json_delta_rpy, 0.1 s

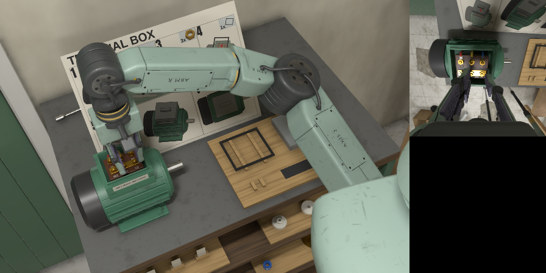R 510 450 1047, 0 1 -100, 26 -96 -1, 30. Base. Camera -112 332 1855, 62 -4 -78, -17 -98 -8

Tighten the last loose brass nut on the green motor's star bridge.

{"arm": {"position": {"x": 1.2, "y": -3.5, "z": 0.5}, "grip": 0.11}}
